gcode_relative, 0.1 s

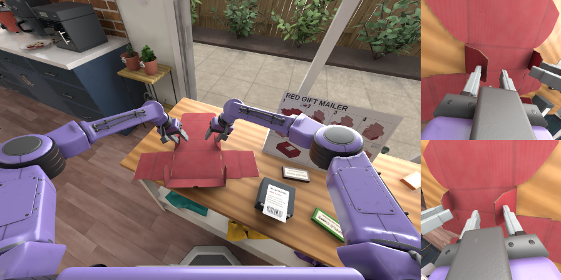R 623 -11 69, 8 39 -92, 10 -92 -38, 54. L 613 142 70, 12 -38 -92, -5 -93 37, 44. Base. Head 0 50. Camera 128 0 644, 64 0 -77, 0 -100 0

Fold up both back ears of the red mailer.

T1 G91 G1 X0.2 Y-3.4 Z4.1 A-1.5 B-0.7 C6.3 S86.0
T2 G91 G1 X-16.7 Y-4.2 Z3.6 A3.5 B-3.1 C-4.4 S46.8
